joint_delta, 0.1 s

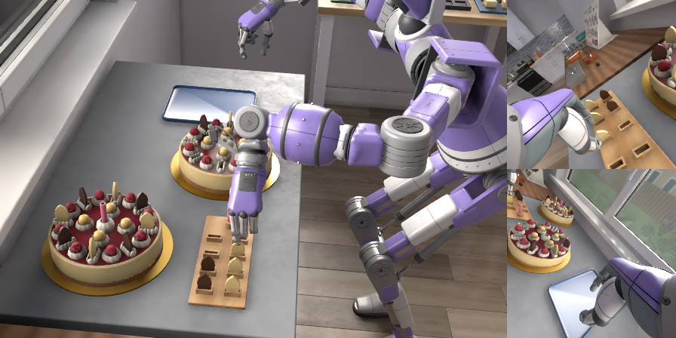R joints 137 65 -84 128 -101 74 -134, 477 -173 972, 0 0 -100, 94 34 0, 25, tips 15 19 125, 15 75 126, 6 43 74, -10 40 66. L joints 130 60 -98 88 58 -98 105, 569 440 879, 0 0 -100, -18 -98 0, 14, tips 15 -26 125, 15 -67 126, 6 -43 74, -10 -40 66. Torso joints 302. Base. Camera 678 1414 1756, -11 -80 -59, -99 10 4

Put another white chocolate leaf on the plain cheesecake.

R500500500500500500500499t500500500i500500500m500500499r500500500 L492503499503496507505497t500497500i500504500m500500500r500500499
